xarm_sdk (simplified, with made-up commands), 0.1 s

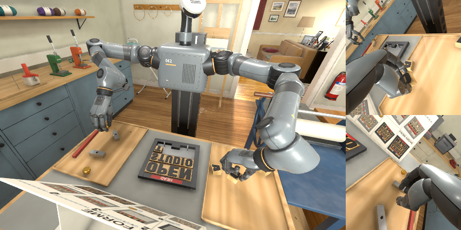R 505 -232 112, 0 0 -100, 100 9 0, 18, tips 17 30 123, 25 64 125, 6 64 125, -13 40 67. L 555 319 80, 0 0 -100, 51 86 0, 29, tips 17 -23 123, 26 -69 125, 6 -69 124, -13 -40 59. Base. Camera 945 201 538, -80 -23 -55, -29 96 2
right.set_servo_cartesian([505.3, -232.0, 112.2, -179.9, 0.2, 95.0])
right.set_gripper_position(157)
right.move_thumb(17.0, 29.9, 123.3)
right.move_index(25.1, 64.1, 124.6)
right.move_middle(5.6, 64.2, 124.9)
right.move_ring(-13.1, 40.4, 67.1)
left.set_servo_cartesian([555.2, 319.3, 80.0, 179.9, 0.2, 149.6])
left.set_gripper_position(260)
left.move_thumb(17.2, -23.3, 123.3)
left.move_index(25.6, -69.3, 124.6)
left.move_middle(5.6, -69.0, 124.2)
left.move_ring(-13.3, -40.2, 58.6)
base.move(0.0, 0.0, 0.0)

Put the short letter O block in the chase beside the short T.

right.set_servo_cartesian([505.3, -232.1, 112.6, -179.9, 0.2, 95.0])
right.move_thumb(16.9, 29.5, 123.1)
right.move_index(25.0, 63.9, 124.9)
right.move_middle(5.6, 63.8, 124.3)
right.move_ring(-13.0, 40.2, 66.6)
left.set_servo_cartesian([548.4, 286.3, 86.8, 180.0, 0.2, 163.7])
left.set_gripper_position(129)
left.move_thumb(18.6, -35.2, 120.4)
left.move_index(25.1, -64.1, 123.5)
left.move_middle(5.6, -63.9, 122.9)
left.move_ring(-13.2, -40.7, 57.6)
